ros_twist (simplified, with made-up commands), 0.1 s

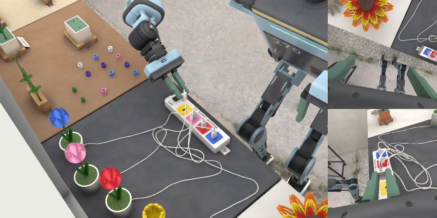R 426 -200 884, 14 86 -50, 98 -18 -3, 15. L 449 218 1100, 0 0 -100, 0 -100 0, 110. Base. Camera 945 307 1718, -41 -47 -78, -69 72 -7

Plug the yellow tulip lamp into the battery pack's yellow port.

right_twist: {linear: {x: -0.003, y: -0.004, z: -0.093}, angular: {x: 0.04, y: -0.06, z: 0.04}}
right_gripper: {position: 0.000}
left_twist: {linear: {x: 0.000, y: 0.000, z: 0.000}, angular: {x: 0.00, y: 0.00, z: 0.00}}
left_gripper: {position: 0.110}
cmd_vel: {linear: {x: 0.000, y: 0.000}, angular: {z: 0.00}}
